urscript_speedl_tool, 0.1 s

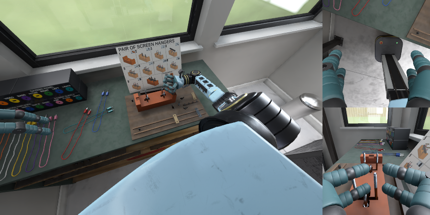R 9 500 462, -95 4 -30, -30 -1 95, 17, tips 19 -17 109, 19 17 109, -19 17 109, -19 -17 109. L -342 250 62, 0 100 0, 81 0 59, 112, tips 19 66 131, 19 -66 131, -19 -66 131, -19 66 131. Base. Head -36 58. Camera 630, 0 85 52, 100 0 0

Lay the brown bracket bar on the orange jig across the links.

speedl(in_tool([0.022, -0.002, -0.057, 0.00, 0.00, 0.00]), a=5) # right
rq_move(216) # right
set_thumb([0.000, 0.000, 0.000]) # right
set_index([0.000, 0.000, 0.000]) # right
set_middle([0.000, 0.000, 0.000]) # right
set_ring([0.000, 0.000, 0.000]) # right
speedl(in_tool([0.000, 0.000, 0.000, 0.00, 0.00, 0.00]), a=5) # left
rq_move(0) # left
set_thumb([0.000, 0.000, 0.000]) # left
set_index([0.000, 0.000, 0.000]) # left
set_middle([0.000, 0.000, 0.000]) # left
set_ring([0.000, 0.000, 0.000]) # left
set_base([0.000, 0.000, 0.00])
set_head([0.00, 0.00])
